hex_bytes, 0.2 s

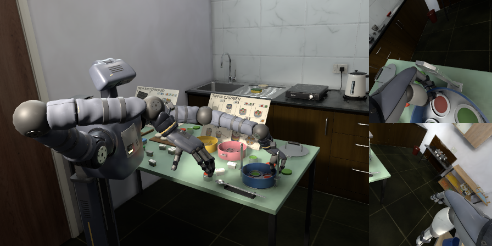R -5 440 824, 0 100 0, 96 0 -28, 96, tips 15 -12 123, 21 106 124, 4 106 125, -13 107 122, -28 104 102. L 385 728 1275, -17 98 -5, -97 -18 -17, 1, tips 15 -37 125, 24 -53 126, 6 -54 125, -11 -43 56, -22 -42 51. Base. Camera 764, -2 33 94, 100 7 0

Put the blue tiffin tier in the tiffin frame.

800800800800800800000800800800800800800800800800800800800800800800800800800800800800E7C7FD83D8008017B88017FF7C0802800800800800800800800800800
